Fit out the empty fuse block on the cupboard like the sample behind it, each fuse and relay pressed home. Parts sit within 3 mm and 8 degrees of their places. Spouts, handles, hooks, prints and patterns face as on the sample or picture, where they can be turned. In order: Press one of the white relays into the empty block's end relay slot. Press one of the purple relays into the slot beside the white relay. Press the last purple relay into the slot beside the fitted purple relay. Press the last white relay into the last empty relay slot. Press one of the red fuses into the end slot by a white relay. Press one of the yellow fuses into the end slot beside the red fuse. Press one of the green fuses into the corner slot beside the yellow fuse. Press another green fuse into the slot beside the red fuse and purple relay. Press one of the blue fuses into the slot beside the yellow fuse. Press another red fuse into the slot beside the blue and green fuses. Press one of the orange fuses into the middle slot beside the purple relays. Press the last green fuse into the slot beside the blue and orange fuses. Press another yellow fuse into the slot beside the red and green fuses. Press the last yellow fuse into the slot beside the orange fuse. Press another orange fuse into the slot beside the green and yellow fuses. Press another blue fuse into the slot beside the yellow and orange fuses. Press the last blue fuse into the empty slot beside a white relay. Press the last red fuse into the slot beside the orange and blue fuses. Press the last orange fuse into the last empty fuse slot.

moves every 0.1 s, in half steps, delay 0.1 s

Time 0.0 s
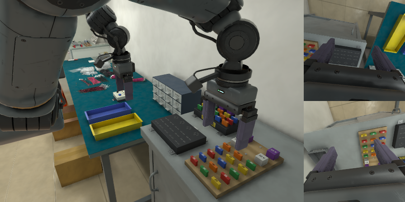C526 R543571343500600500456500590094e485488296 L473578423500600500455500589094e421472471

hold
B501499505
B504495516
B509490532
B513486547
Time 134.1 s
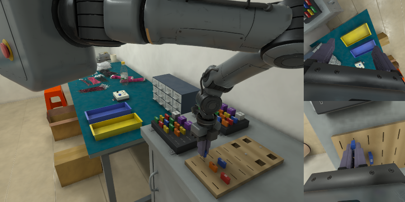C526 R546624391500600500592499539009e561513331 L440538475500600500403500523094e368448492

R484464518498550500500
R479470524499566502500
R478478528500580500500
R474484531500592500500e508498533
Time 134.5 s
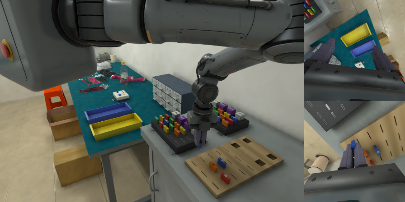C526 R542617395500600500600500491009e562512335 L440538475500600500403500523094e368448492

R473490531500598500500
R473492533500598500500
R471496532500598500500
R471498534500598500500
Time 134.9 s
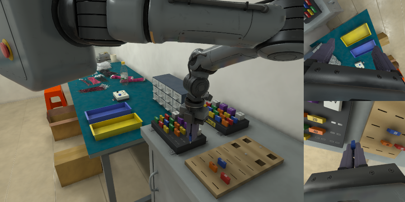C526 R536616403500600500567500426009e564514343 L440538475500600500403500523094e368448492

R471498534500598500500e503508547
R473496533500598500500e502506545
R473496533500600500500e501508545
R473498531500600500500
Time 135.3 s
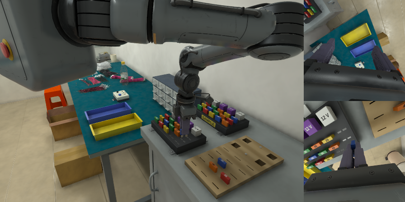C526 R530615410500600500499500400009e564516353 L440538475500600500403500523094e368448492

R471498534500598500500
R471500532500596500500
R473506531500590500500
R474514531500578500500
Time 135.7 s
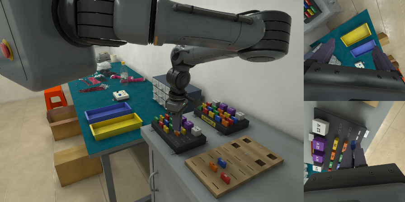C526 R523615417500600500433500426009e563520362 L440538475500600500403500523094e368448492

R479522526500562502500e490520535
R484530520500544502500e492518527
R490530511500526500500
R497524503500512500500
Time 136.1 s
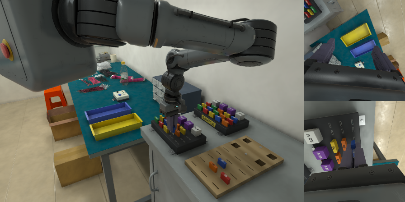C526 R520621422500600500411500454009e561524368 L440538475500600500403500523094e368448492

R500514500500504500500
hold
hold
hold
R500502500
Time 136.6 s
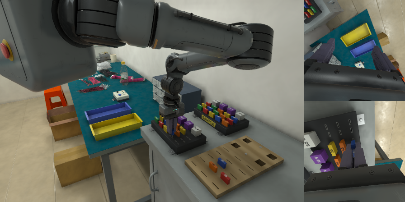C526 R520623422500600500411500455009e561525368 L440538475500600500403500523094e368448492

R500506500
R500508500
R500512500
R500518500
